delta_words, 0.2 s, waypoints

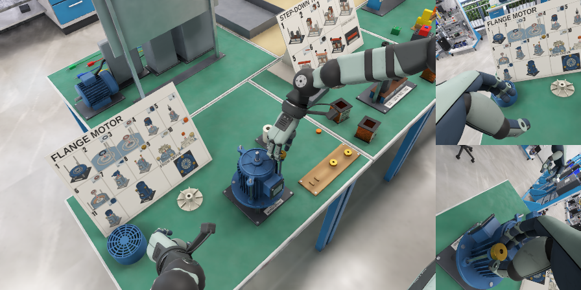R 106 712 551, 0 100 1, -73 0 -68, 27, tips 13 19 105, 20 59 105, 5 59 106, -9 34 55. L -154 673 293, 21 86 47, 91 0 -41, 38, tips 13 -14 104, 20 -65 106, 5 -65 106, -8 -34 56. Base. Camera 902, -7 77 64, 100 10 0

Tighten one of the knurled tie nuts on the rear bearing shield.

R near 1 ccw 28 close 1t500500500i500500501m500500500 L right 0 close 1t500500500i500500500m500500500r500500500 B500500500
